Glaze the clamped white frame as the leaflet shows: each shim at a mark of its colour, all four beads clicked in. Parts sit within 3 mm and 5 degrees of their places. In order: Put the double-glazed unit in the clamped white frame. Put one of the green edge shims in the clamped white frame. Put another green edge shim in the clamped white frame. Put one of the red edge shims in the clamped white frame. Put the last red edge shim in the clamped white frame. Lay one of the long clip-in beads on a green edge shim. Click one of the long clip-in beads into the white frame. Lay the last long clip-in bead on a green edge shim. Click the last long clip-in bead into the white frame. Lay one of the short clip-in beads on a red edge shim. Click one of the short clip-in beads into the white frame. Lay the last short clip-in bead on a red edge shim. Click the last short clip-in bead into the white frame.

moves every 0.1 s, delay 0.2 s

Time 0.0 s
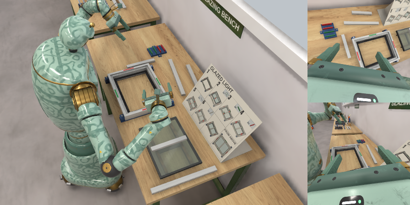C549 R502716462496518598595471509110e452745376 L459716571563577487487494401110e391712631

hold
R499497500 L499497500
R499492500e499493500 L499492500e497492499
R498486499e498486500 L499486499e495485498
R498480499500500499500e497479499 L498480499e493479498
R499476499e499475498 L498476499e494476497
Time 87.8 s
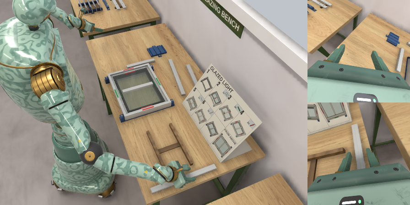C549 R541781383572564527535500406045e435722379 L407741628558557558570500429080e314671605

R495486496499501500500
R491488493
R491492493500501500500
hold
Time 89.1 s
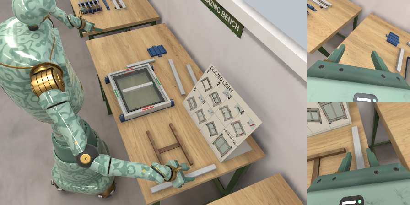C549 R541778382572564527536500407045e434722378 L407741628558557558570500429080e314671605

hold
hold
hold
hold
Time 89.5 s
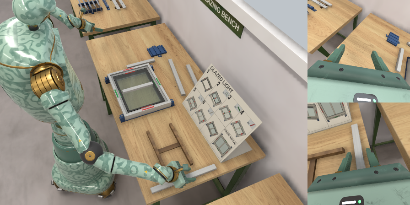C549 R542782383572564527536500407045e435722380 L407741628558557558570500429080e314671605

R499500499500500500460
R499500499500500500460
R500499500500500500467
hold
hold
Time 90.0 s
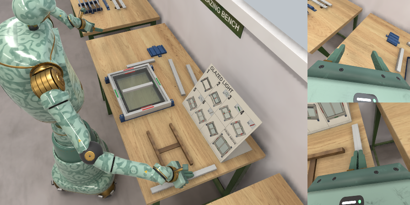C549 R541781383572564527536500407000e435722380 L406741628558557558570500429080e314671605

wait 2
R500499500
R500498500500500500540
R500498499500500500540
R500498500500500500540
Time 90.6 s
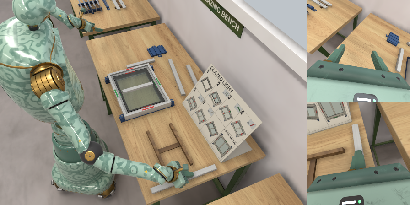C549 R542781383572564527536500407000e435722380 L407741628558557558570500429080e314671605

R500499500500500500510
hold
hold
R499499500
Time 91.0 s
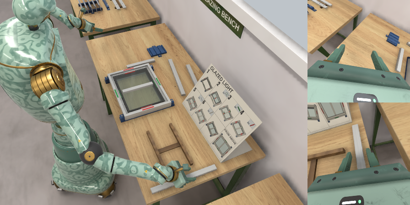C549 R542781383571564527536500407044e435722379 L407741628558557558570500429080e314671605

R496501498
R494503497
R495506497
R497508499501500500500
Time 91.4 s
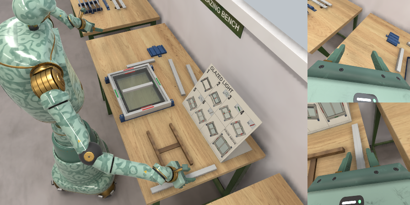C549 R540781382572564527536500407044e433722379 L407741628558557558570500429080e314671605

hold
hold
R500500500
R500500500500500500460
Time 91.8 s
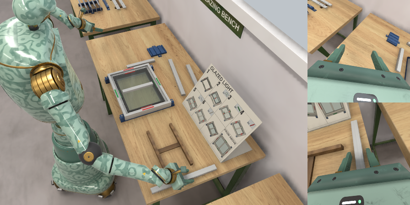C549 R539784382572564528536500407044e434723380 L407741628558557558570500429080e314671605

R500500500500500500460
R500500500500500500468
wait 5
R500492500
R500482500
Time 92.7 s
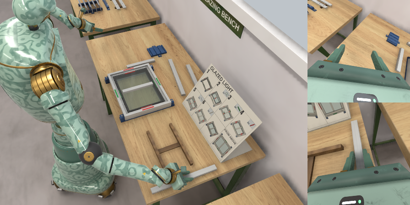C549 R540784382572564528536500407025e434723380 L407741628558557558570500429080e314671605

R500468500
R497458502500499500500e489485478
R492454511500496500500e486483476
R485458523500492500500e485483477
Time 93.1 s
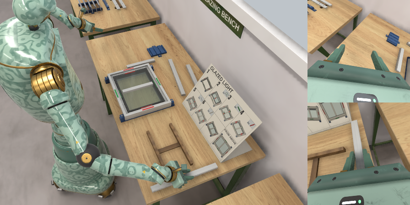C549 R540774382572564527535500406025e430719373 L407741628558557558570500429080e314671605

R476474537500488500500
R469490547500484501500
R465499551500482501500
R465500551500482501500
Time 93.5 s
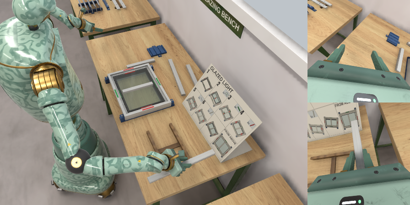C549 R532761393568565535547500412025e423714365 L407741628558557558570500429080e314671605

R464500552500482501500
R465500551500482500500e494503499
R464500551500482500500e496504501
R464500550500483501500e499504502
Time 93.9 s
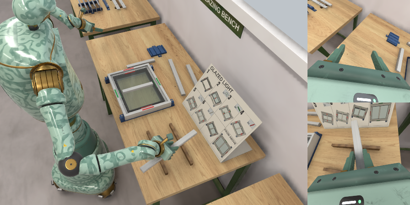C549 R518760415556566551567500426025e420713363 L407741628558557558570500429080e314671605

R464500550500483501500
R464500550500482500500
R464499549500482500500
R464499549500483501500
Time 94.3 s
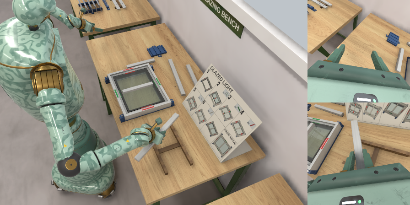C549 R504761436542566562583500445025e420715364 L407741628558557558570500429080e314671605

R465499549500483500500
R465500548500482500500
R464500548500482501500
R464499548500483500500
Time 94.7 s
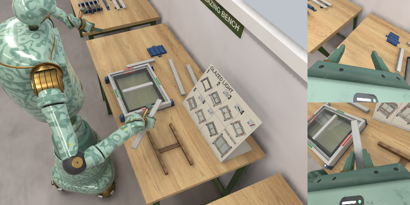C549 R489761457525567570594500467025e424718369 L407741628558557558570500429080e314671605

R464499548500483500500e513517526
R464499548500483500500e514518530
R465499547500483500500e516516532
R465499547500483500500e517514534
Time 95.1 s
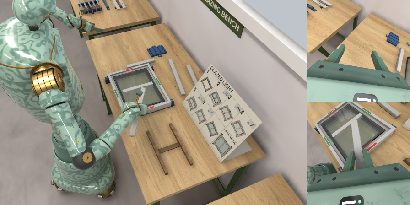C549 R474761478506567574600500492025e430725379 L407741628558557558570500429080e314671605

R466499546499483500500e517512537
R465499547499483500500
R465499546500483500500
R467500543500485500500
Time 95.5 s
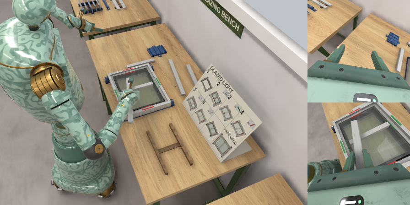C549 R460761498488568573599500517025e438730395 L407741628558557558570500429080e314671605

R476505530500489500500
R486510517500493500500
R494508506
hold
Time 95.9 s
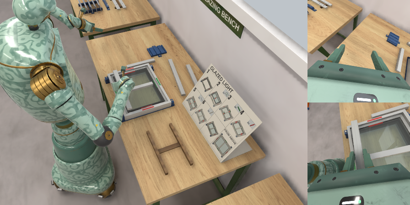C549 R448762514474568568593500536025e442733408 L407741628558557558570500429080e314671605

hold
hold
R500500500
hold
hold
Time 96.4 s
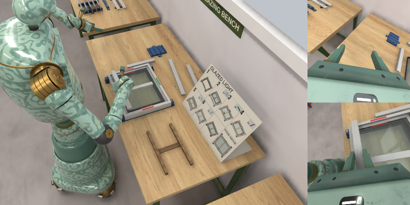C549 R447764515473568568593500537025e441733408 L407741628558557558570500429080e314671605

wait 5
R497505500
R495509500
R495511501
R496511501
R497509502
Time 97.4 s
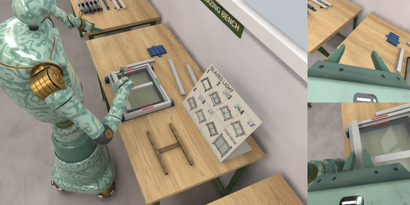C549 R446766516473568568593500537025e440734409 L407741628558557558570500429080e314671605

R498506504
R499504504501500501500
R499504504502500501500
R499504502503500501500
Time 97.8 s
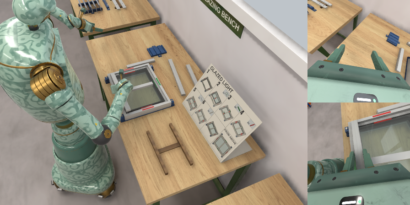C549 R445770517473568568593500537025e439735410 L407741628558557558570500429080e314671605

R498505501503500501500
R497504500502500501500
R496502499
hold
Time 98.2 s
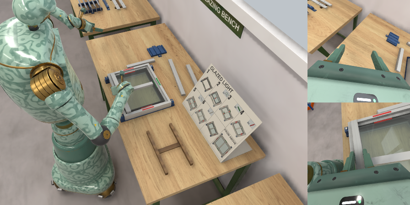C549 R445772517471564571593500537025e437736409 L407741628558557558570500429080e314671605

R498500500500500500510
R498500500500500501509
hold
hold
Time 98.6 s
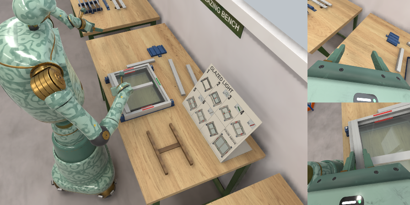C549 R444773517472564571593500537035e436737409 L407741628558557558570500429080e314671605

hold
R500496499
R501492499
R501490500
R501491500
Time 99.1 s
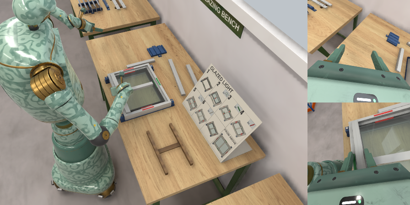C549 R444772517471564571593501537034e437736408 L407741628558557558570500429080e314671605

R501495500
hold
hold
R500499500500500500466
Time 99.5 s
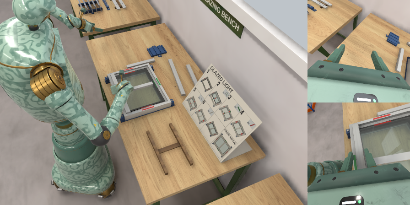C549 R445769517471564571593501537034e438736408 L407741628558557558570500429080e314671605

hold
hold
hold
hold
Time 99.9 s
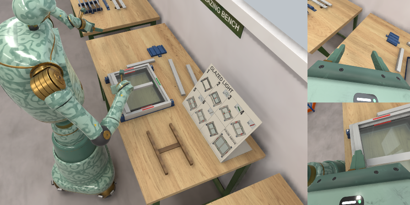C549 R445769517471564571593501537000e438735408 L407741628558557558570500429080e314671605

hold
R500501499
R500504499
R500505500
R499505500
R500506500e495504501
R500506500
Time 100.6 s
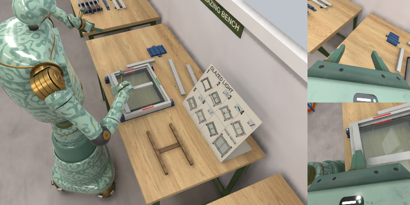C549 R445770517471564571593501537000e437736408 L407741628558557558570500429080e314671605

R500509499
R500511499
R500513499
R499515499
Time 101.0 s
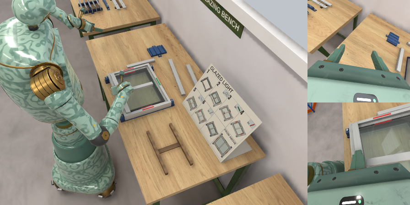C549 R445771517471563572593500537000e436737409 L406741628558557558570500429080e314671605

R501500500500500500500
R500500499498500500500
hold
hold
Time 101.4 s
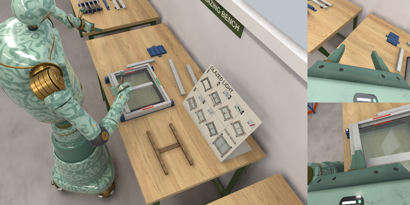C549 R445771517471562573593500537000e436737409 L406741628558557558570500429080e314671605

hold
hold
R499492498499500500500
R499484498
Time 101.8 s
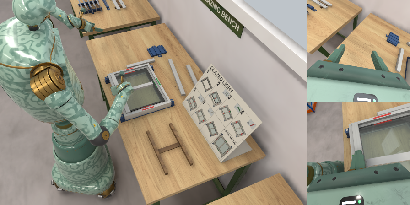C549 R445771517471563572593500537000e436737409 L406741628558557558570500429080e314671605

R500479499
R500479500
R499487500
hold
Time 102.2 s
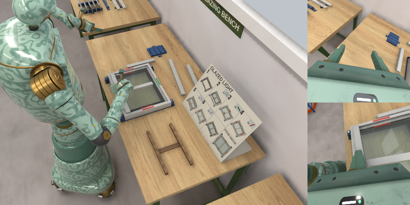C549 R445764516471564571593500537000e439735408 L406741628558557558570500429080e314671605

R500499500
hold
hold
B503501505
B507504514
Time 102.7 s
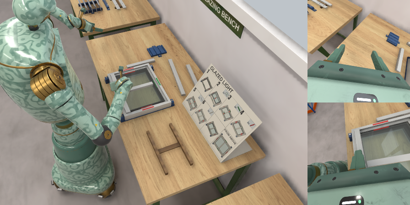C549 R444762516471564571593500537000e440734408 L407741628558557558570500429080e314671605

B513506523
B518509532
B522511541
B526513548
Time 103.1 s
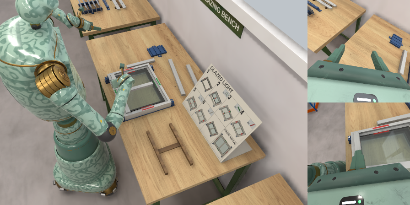C549 R446762525467564570590500543000e448734417 L401741634555557561575500433080e310671605

B529515553
B531517558
B532517559
B533517560
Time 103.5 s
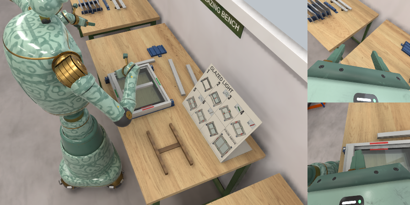C549 R446762547456564563583500557000e465734440 L385741648544557569584500446080e300671605

B533517561
R500500500 B531516557
B529515553
B526513548
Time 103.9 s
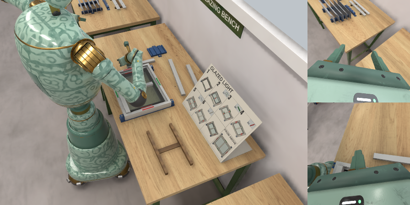C549 R443762572446564555571501570000e480734470 L366741660532557576592500461080e289671603

B522511541
B518509532
B513506523
B507503513
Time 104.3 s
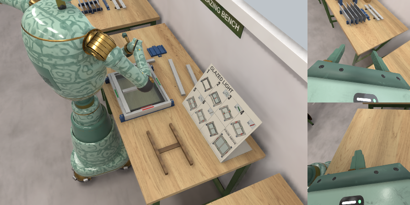C549 R438762589440564548562501578000e488734492 L350741667522557579596500473080e281671601

hold
hold
hold
hold
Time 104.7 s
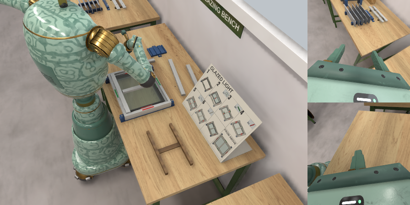C549 R437762591438564546560500580000e489734496 L347741667520557579597500475080e280671600

R511500497500502500540
R524499493500505500540
R539499488500508500540
R550500486500511500515
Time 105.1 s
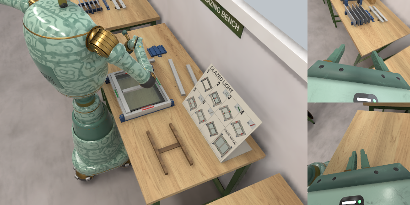C549 R442762590440564548563500578041e490734492 L348741668521557579597500475080e280671600

R555500485500512500500
R556500485500512500500
R556500485500512500500e508489471
R557500485500512500500e506489474
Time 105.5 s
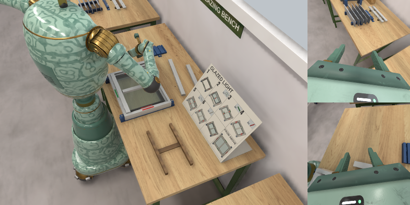C549 R464762583449564558575501566056e496729479 L348741668521557579597500475080e280671600

R557500484500512499500e506488476
R556500484500512499500
R555500485500511500500
R556499485500512500500
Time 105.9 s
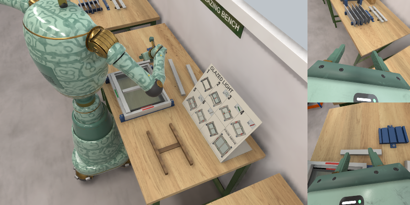C549 R489762576460564566586500552056e498723468 L348741668521557579597500475080e280671600

R557499484500512500500
R557500484500512500500
R557500484500512499500
R553500485500511499500
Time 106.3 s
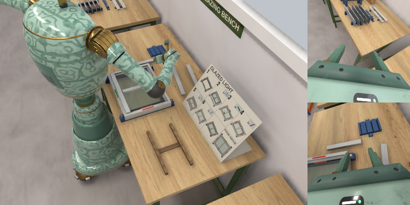C549 R513762569472564572593501536056e501718463 L348741668521557579597500475080e280671600

R543499488500509499500
R530499492500507500500e500500501
R516500496
hold
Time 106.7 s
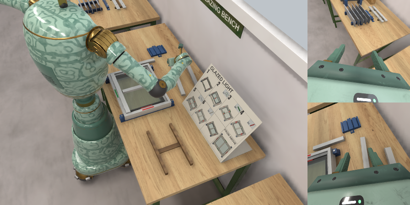C549 R531762563482564575597500523056e502716462 L348741668521557579597500475080e280671600

hold
R499499500
hold
hold
hold
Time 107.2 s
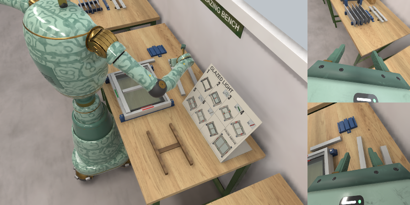C549 R532762563483564575597500522056e502717462 L348741668521557579597500475080e280671600

hold
hold
hold
R500500501
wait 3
R500507498500501500489
R501515496
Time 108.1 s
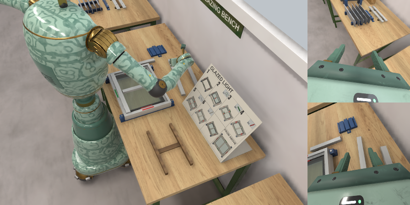C549 R532762563483564575597500522056e502717463 L348741668521557579597500475080e280671600

R501525495500501500500
R502529494500501499500
R501527494
R501519496500501500500
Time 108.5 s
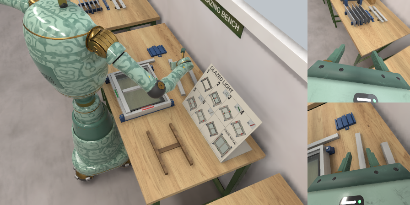C549 R533772561484564575598500521045e499720464 L348741668521557579597500475080e280671600

R501510498
hold
hold
hold
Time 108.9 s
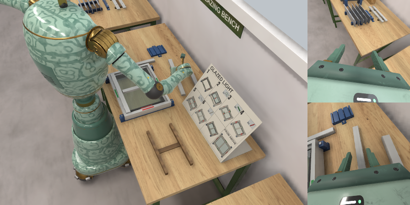C549 R533777560484564575598500520045e498722465 L348741668520557579597500475080e280671600

hold
R500505500
R500511500
R499514501
R499512500
R500508500
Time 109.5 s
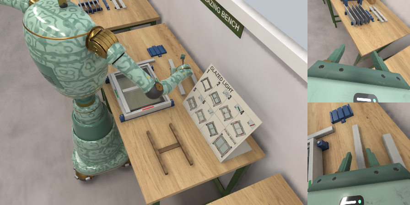C549 R533780560484564575598500520045e497724466 L348741668521557579597500475080e280671600

hold
hold
hold
R500500499500499500460
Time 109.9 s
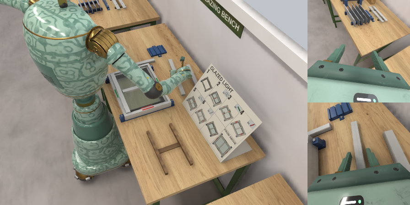C549 R533783561484564575598500520045e497724467 L348741668521557579597500475080e280671600

R500500499500499500460
R500499500500500500467
hold
hold
hold
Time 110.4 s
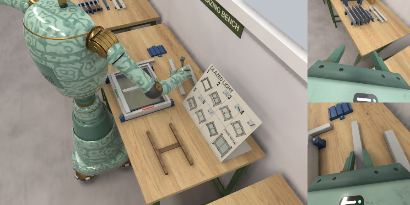C549 R533783561484564575598500521025e497724467 L348741668520557579597500475080e280671600

R500493500
R500484500
R500472499
R498463498
R489459492499498500500
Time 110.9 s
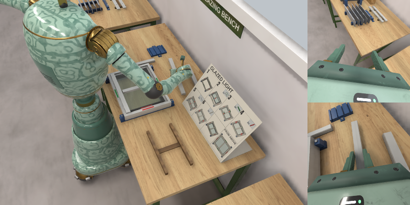C549 R533778561484564575598500521025e498722465 L348741668520557579597500475080e280671600

R478464485499496500500e502480471
R467477477499495500500e495482466
R459491471499494500500
R455499468499493500500
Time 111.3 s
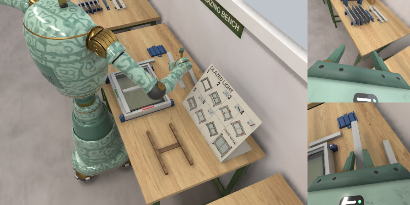C549 R527763556483565574597499523025e499713453 L348741668521557579597500475080e280671600

R455501467498493500500
R455501467498493500500
R458502470498494500500e487482474
R470508479499496500500e487494484
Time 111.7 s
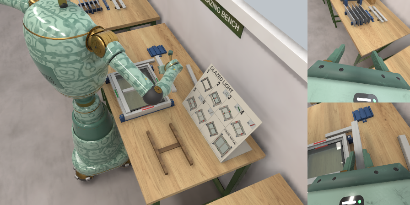C549 R509762543477567570595499531025e494703438 L348741668521557579597500475080e280671600

R485513488
R495511495500498501500
R499505498
R500500500499500500500
